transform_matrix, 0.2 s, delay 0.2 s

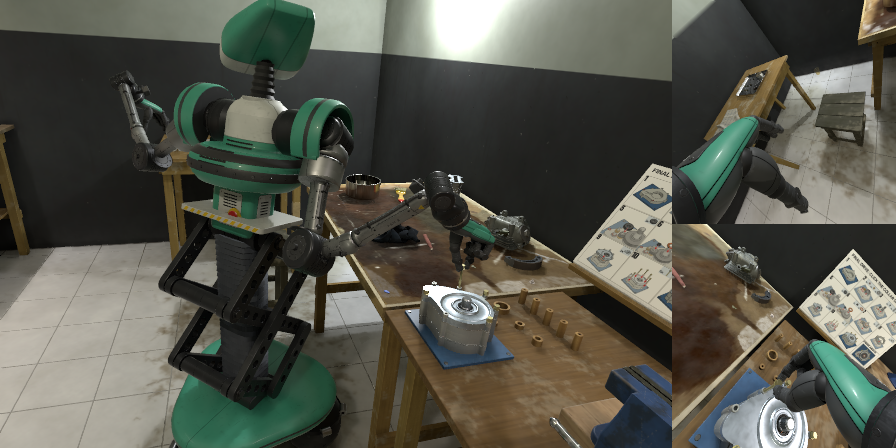R 29 -602 149, 6 -3 -100, 81 -59 6, 0, tips 15 36 124, 16 56 126, 6 45 63, -10 43 56, -22 42 50. L 241 677 226, 0 0 -100, -100 0 0, 96, tips 15 12 123, 21 -106 124, 4 -106 125, -13 -107 122, -28 -104 102. Base. Camera -838 -746 581, 81 44 -39, 50 -86 6
right matrix: 0.589 0.806 0.057 0.029 0.808 -0.589 -0.027 -0.602 0.012 0.062 -0.998 0.149; gripper: 0.000; thumb: 0.015 0.036 0.124; index: 0.016 0.056 0.126; middle: 0.006 0.045 0.063; ring: -0.010 0.043 0.056; little: -0.022 0.042 0.050
left matrix: 0.001 -1.000 0.004 0.241 -1.000 -0.001 -0.002 0.677 0.002 -0.004 -1.000 0.226; gripper: 0.096; thumb: 0.015 0.012 0.123; index: 0.021 -0.106 0.124; middle: 0.004 -0.106 0.125; ring: -0.013 -0.107 0.122; little: -0.028 -0.104 0.102
base: 0.000 0.000 0.000

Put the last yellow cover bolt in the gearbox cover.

right matrix: 0.590 0.805 0.063 0.028 0.808 -0.589 -0.029 -0.602 0.014 0.068 -0.998 0.118; thumb: 0.018 0.048 0.120; index: 0.018 0.045 0.122; ring: -0.011 0.042 0.056; little: -0.021 0.041 0.051
left matrix: 0.001 -1.000 0.005 0.241 -1.000 -0.001 -0.002 0.677 0.002 -0.005 -1.000 0.226
